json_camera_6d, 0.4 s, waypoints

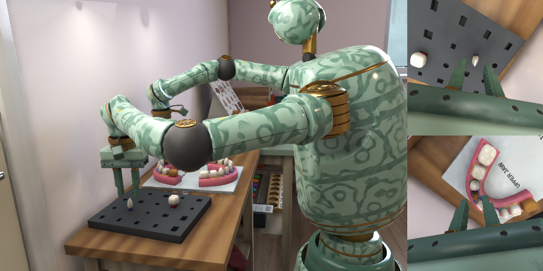R -137 58 1170, 5 96 26, 68 16 -72, 26. L -197 146 874, 5 97 26, -99 2 14, 32. Base. Camera 432, -5 -96 -26
{"right": {"position": [-0.137, 0.058, 1.170], "rotation": [0.735, -0.209, 0.645, 0.677, 0.163, -0.718], "gripper": 0.026}, "left": {"position": [-0.197, 0.146, 0.874], "rotation": [-0.130, 0.260, -0.957, -0.990, 0.016, 0.139], "gripper": 0.032}, "base": [0.000, 0.000, 0.000]}

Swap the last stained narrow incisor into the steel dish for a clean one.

{"right": {"position": [-0.134, 0.087, 1.178], "rotation": [0.735, -0.206, 0.645, 0.676, 0.163, -0.719], "gripper": 0.026}, "left": {"position": [-0.196, 0.176, 0.882], "rotation": [-0.135, 0.258, -0.957, -0.990, 0.016, 0.144], "gripper": 0.032}, "base": [0.000, 0.000, 0.000]}
